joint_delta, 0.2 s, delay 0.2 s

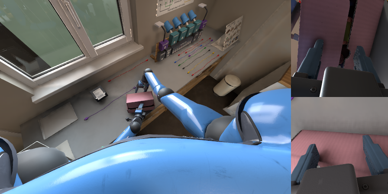R joints -9 42 33 23 -84 3, 595 -41 67, -20 37 -91, 0 -93 -38, 78. L joints -50 -19 108 -37 -42 -33, 405 -34 115, 78 -31 -54, -57 1 -82, 55. Torso joints 747. Base. Camera 93 -11 875, 48 -8 -88, -16 -99 0

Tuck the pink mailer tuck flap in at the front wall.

R500502494500500498500 L499503474521503504499 B500500500
